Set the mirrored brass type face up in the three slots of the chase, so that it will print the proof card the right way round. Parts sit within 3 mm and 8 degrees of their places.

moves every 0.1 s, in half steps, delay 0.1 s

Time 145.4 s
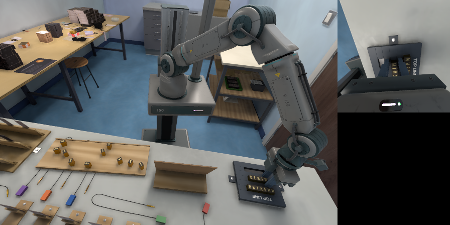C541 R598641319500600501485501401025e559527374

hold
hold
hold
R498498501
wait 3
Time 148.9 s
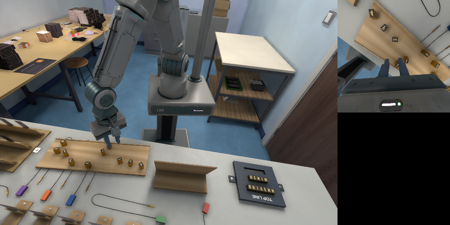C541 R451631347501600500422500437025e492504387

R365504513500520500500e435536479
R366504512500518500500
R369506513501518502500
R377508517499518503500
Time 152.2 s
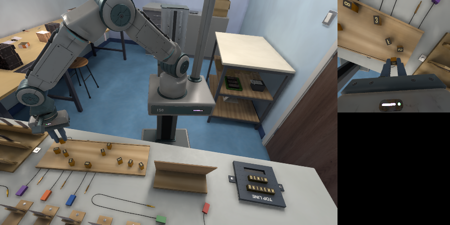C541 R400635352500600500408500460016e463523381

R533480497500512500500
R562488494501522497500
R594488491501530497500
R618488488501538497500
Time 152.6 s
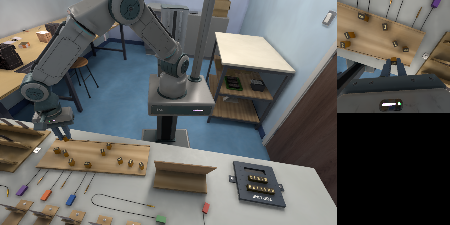C541 R409631351501600500405501470016e469518381

R629492487501542497500
R634494488500544496500
R636494489500544496500
R634494490500544496500
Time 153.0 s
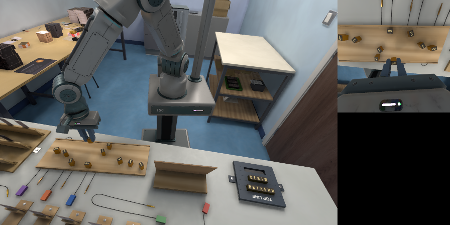C541 R435629348503600500400503499016e485510382

R634494490500544496500e580472515
R634496488498544494500e577476518
R636496489498544494500
R634498490498544496500
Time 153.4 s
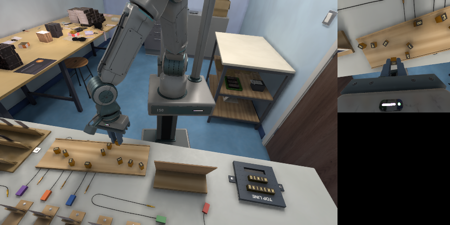C541 R462628346505600498405505529016e501504385

R634498488498544496500
R635500487498544496500
R635500487498544494500
R634500488498544494500
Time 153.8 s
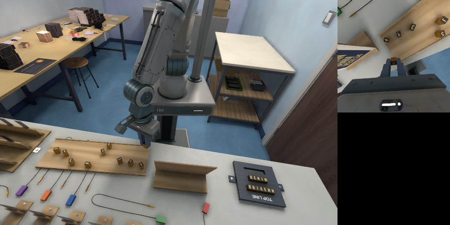C541 R486628345506600496416507554016e514500390

R634500488498546496500
R633500486497546497500
R635502485497544497500
R635502485497544497500
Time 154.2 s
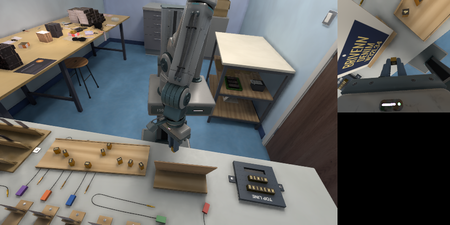C541 R516628342506599492440510579016e527499395

R634502483497544497500e585514521
R633502481497544497500
R632504480497544497500
R632506480495544498500
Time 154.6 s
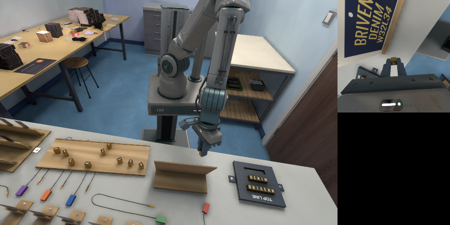C541 R542629339504599489466512593016e543501399

R632506478495544498500
R629508477495544498500
R620508476496542500500
R603510481497536499500
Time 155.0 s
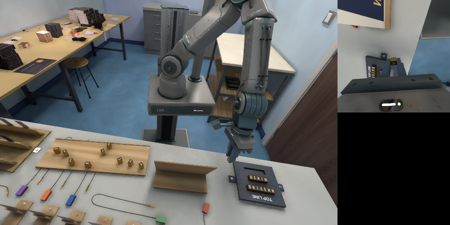C541 R568630334501599485496515599016e563509405

R582510483497528499500
R553508487497520499500
R533508491497512499500
R516504496
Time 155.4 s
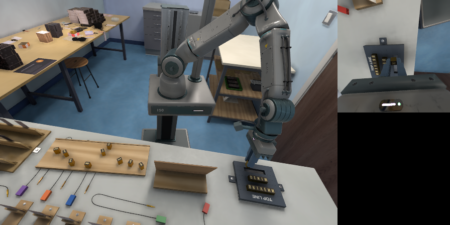C541 R583632331497599484514517598016e576519408

hold
hold
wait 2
R498512501
R496524502
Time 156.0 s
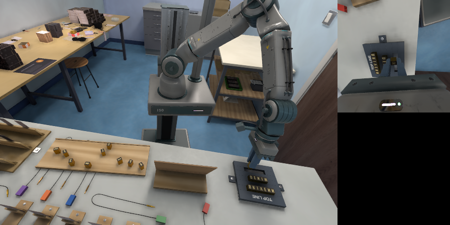C541 R585633330498599483515517597016e577520408

R496528502
R496520502
R498512505
R499506507502500499500
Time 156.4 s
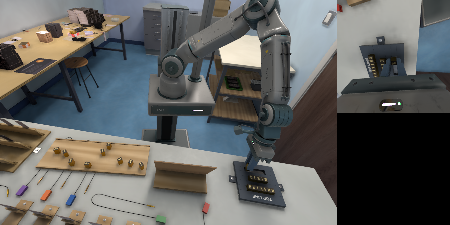C541 R584637331498599483515517597016e578522407

R497506503510500498500e504508488
R496508502521500498500
R496514500525500498500
R496514500523500497500
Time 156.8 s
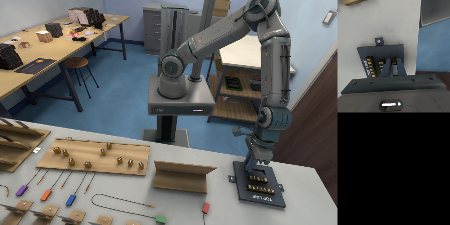C541 R584638331499599487515513598016e579523404

R496510502516500498500
R496506502
R496504502
hold
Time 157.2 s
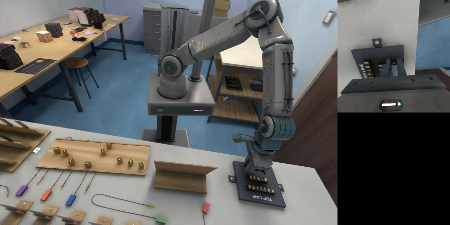C541 R583641331501600500516500599016e578526398

hold
R499502503500500500510
R499500503500500500509
hold
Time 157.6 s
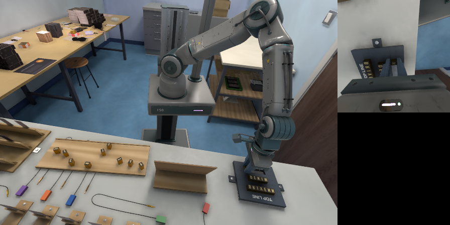C541 R583641331501600500516500599027e578526398

R499498498
hold
hold
hold
hold
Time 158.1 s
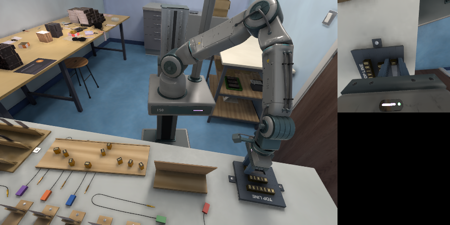C541 R583641331500600500516500599025e578526398

hold
R500484500
R498470501
R486468504500502500500
R468480507502506499500
R436486512500514500500
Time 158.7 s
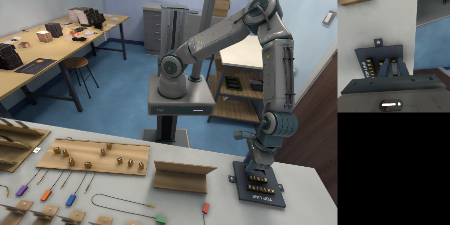C541 R582636331500600500516500599025e576523399

R405484516500520500500
R379484522500524500500
R367486523500526500500
R362490523501528502500
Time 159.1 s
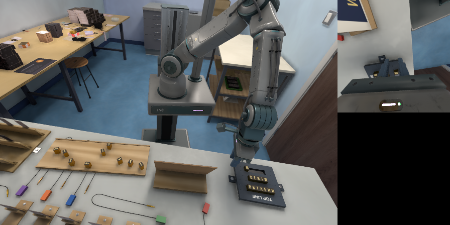C541 R565633334501600500528499596025e569516399

R362492523501528502500
R361494519501528502500e452480479
R359494515500528500500e452486472
R359496511500528500500e450492464
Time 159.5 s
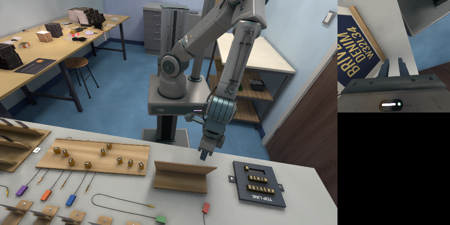C541 R538632338501600500546499589025e558510396

R360498508501528502500e447496457
R361500504501528502500e444502450
R360500497501526502500e444510443
R360502491500526500500e443518437
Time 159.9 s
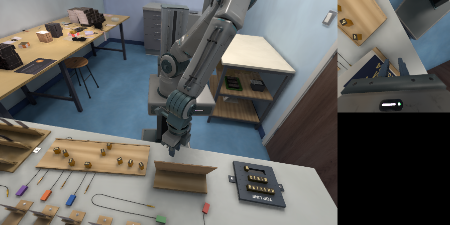C541 R510631340501600500562499578025e547509388

R360504487501528502500e439526432
R366508480501528502500e439532430
R373508475501526502500e437538433
R392510475500522500500e446540442
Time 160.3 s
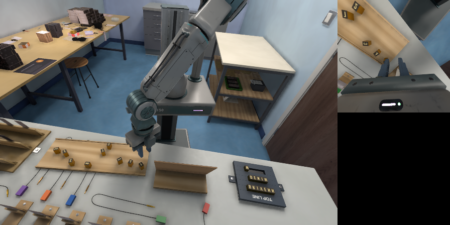C541 R482632337500600501576499565025e535514374

R415510479498518501500
R446510484498512501500
R467508488
R484506494500502500500
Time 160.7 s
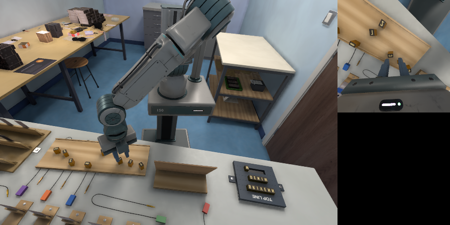C541 R464634333500600500584500554025e525521365

hold
hold
hold
hold
R502510504
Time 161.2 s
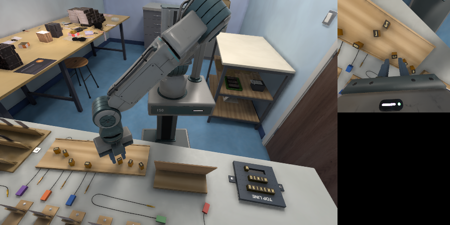C541 R462635332500600500584500554025e523522363

R503518507
R503524507
R502522504
R501518502
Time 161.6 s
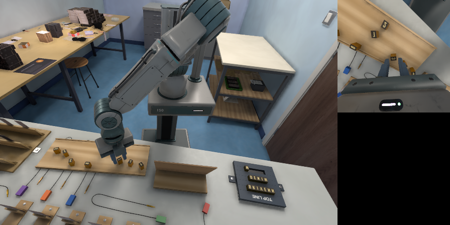C541 R463637333500600500584500554025e523523363

R500512500
hold
R500502500
hold
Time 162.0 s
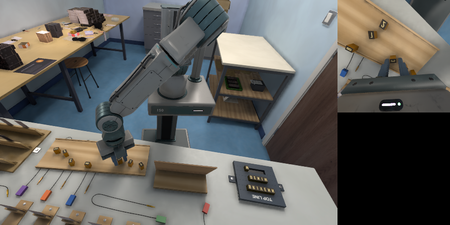C541 R463640333500600500584500554025e522524361

R500500500500500500475
hold
hold
hold
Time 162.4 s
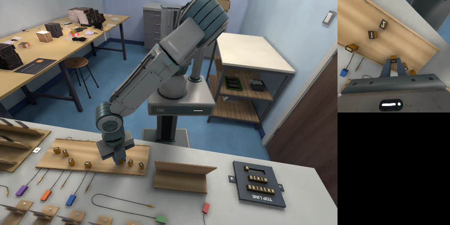C541 R463640333500600500584500554016e522524361

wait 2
R500488500
R500476500
R500462500
R501456502
R512464504500496500500
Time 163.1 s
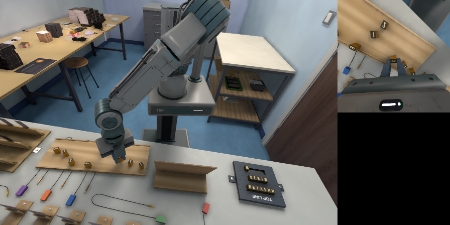C541 R463636333500600500584500554016e523522363

R530478505499494503500
R562486509499488503500
R590486513499482503500
R613488516497478503500e568466560
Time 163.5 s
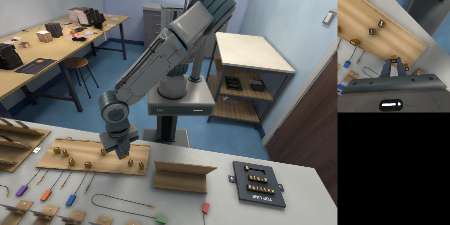C541 R467631334499600500583501556016e528517369

R624490516497476503500
R630492515497476503500
R628494516497476503500
R629496514496476502500
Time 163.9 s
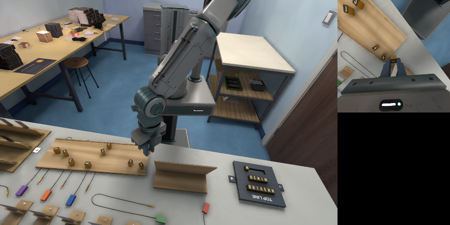C541 R493629337497600497572504570016e542510382

R630496511496476502500
R630498506496476502500
R632500504496476502500
R633500501496474502500
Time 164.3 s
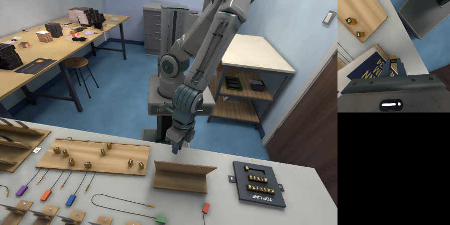C541 R518628340496600494559508580016e552507396

R631500497496474502500e555512549
R631502493496476502500
R632506489496476502500
R629506483494476502500
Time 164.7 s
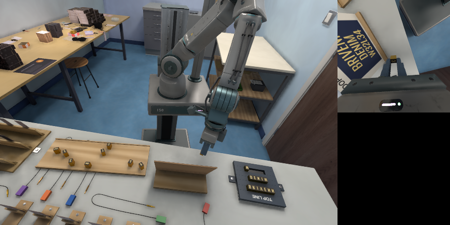C541 R545628339495599491544510589016e563509406

R628506479494476500500
R626508474496476500500
R618510472496476500500
R600512474496480500500
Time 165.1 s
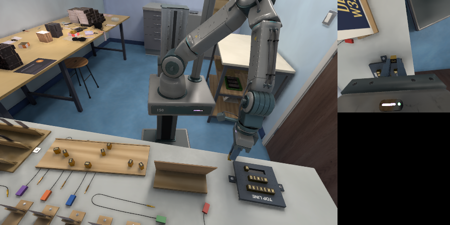C541 R571630335496599487528514595016e573515411

R579512476496484500500
R551510481497490499500
R530508488500494500500
R513504495500496500500
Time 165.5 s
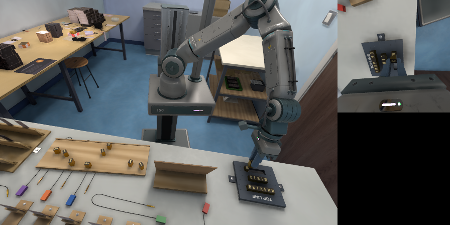C541 R587632331497599484517516597016e580522410

hold
hold
hold
hold
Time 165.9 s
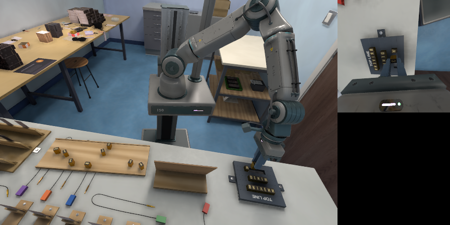C541 R589633330497599484515516597016e580523409

R500512500
R498524501
R497528499
R498520501
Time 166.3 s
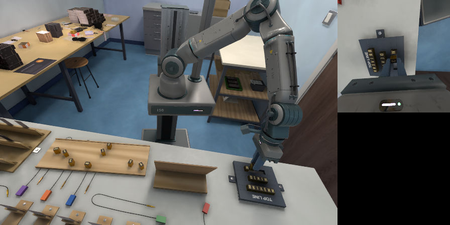C541 R589635330497599484515516597016e581524408

R500512504
R499506507
R497506503508500499500
R494508502519500499500
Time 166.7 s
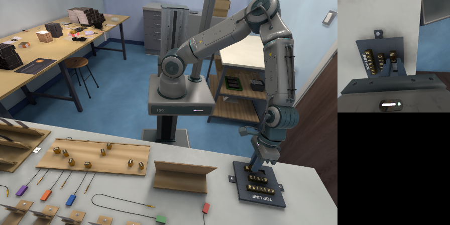C541 R589638330497599483515517597016e581525407

R494514500527500497500
R496514500524500496500
R496512500516500496500
R496506502506500500500
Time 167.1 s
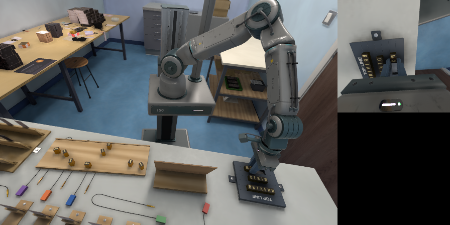C541 R588640330499600498515502599016e580527399

R496502502
hold
hold
R498502501500500500510
R498500501500500500509
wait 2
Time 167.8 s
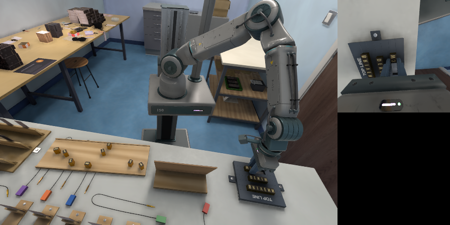C541 R588641330500600500515500599016e579527398

hold
hold
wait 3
R500484500e503498507
R498472501
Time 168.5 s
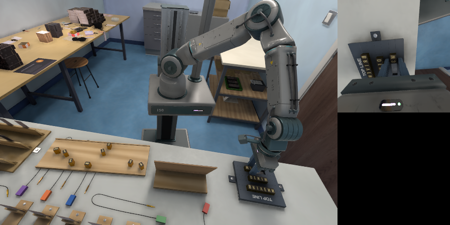C541 R588641330500600500515500599025e579528398

R486470504
R467480505
R432486509
R400486514
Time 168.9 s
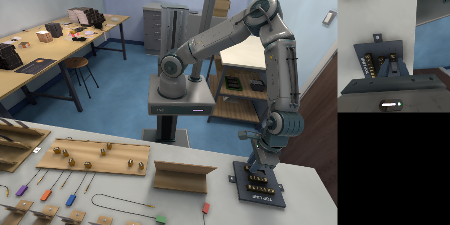C541 R586636330500600500515500599025e578524400

R374486520501498502500
R363486520
R360490522
R357490521500498500500e436464481
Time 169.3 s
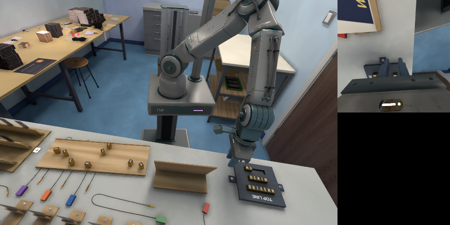C541 R562633334500600500514500599025e567516398

R355492521
R358494522
R358496522
R357498521501498502500
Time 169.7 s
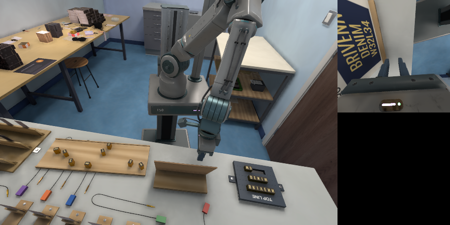C541 R537632337500600500514500599025e553508394

R357498521
R356500523
R356500523e430498466
R358502522500498500500e428504463
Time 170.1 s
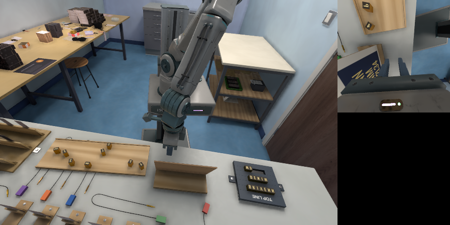C541 R505631342500600500512500599025e538505388

R358502522
R358504522
R360506523501498502500
R370508521
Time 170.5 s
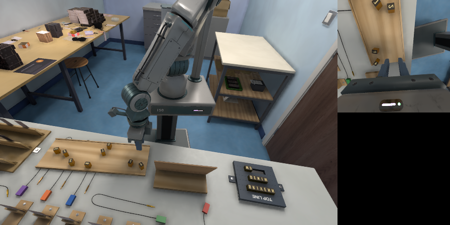C541 R477632347500600500512500599025e523506380

R388510518
R410510513
R439510510
R464508506
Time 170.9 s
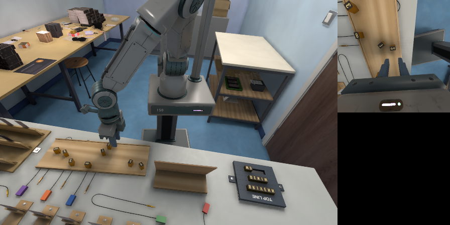C541 R456633350500600500511500599025e508510374

R484506502
hold
hold
hold
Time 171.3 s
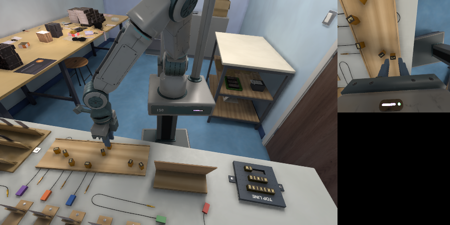C541 R449635351500600500511500599025e504512373

hold
R499508498500498500500
R499516498
R499522498
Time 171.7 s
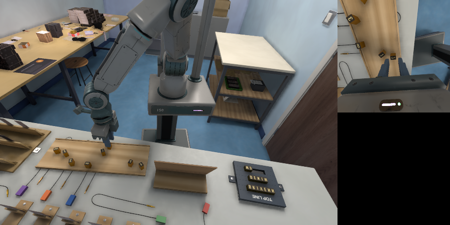C541 R449636351500600500510500600025e504512373

R500520500
R500516500e497512488
R500512500e500508489
Re500506494
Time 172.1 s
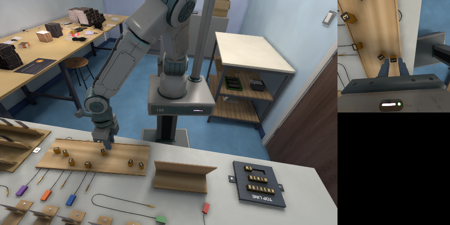C541 R449640351500600500510500600025e503514370

hold
hold
R502500499500500500475
hold
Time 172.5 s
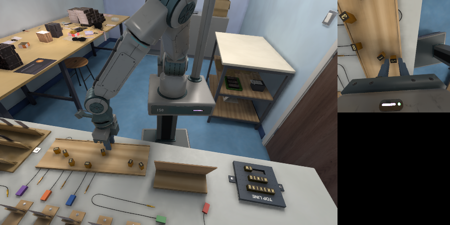C541 R449640351500600500510500600025e503515370

hold
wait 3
R500490500
R500478500
R500462500
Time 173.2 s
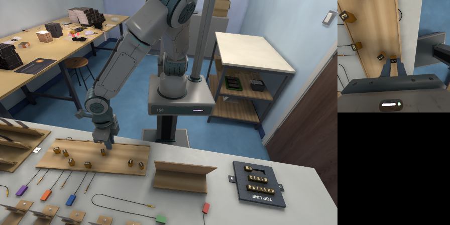C541 R449640351500600500510500600016e503515370

R500454500
R512462497
R531478496
R563488491497500499500
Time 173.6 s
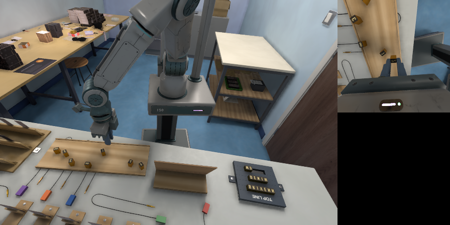C541 R450632351500600500510500599016e507511374

R593488485496502500500
R616488482496502500500
R628490479496502502500
R632492480496502500500
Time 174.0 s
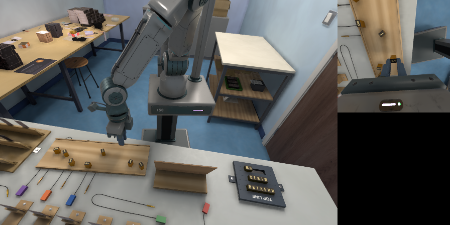C541 R466630348500600498511502599016e517506380

R634492479496502500500
R632494480496500500500e570490543
R634496479496500500500
R634498479496502500500
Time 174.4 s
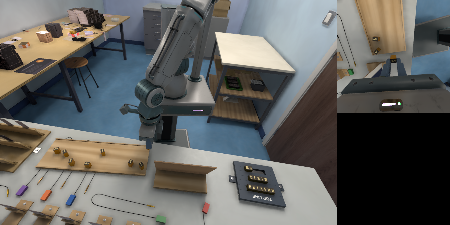C541 R493628344499600495512505599016e531502389

R634498479496502500500
R634500479496502500500
R634500479495500498500
R633500481495500498500
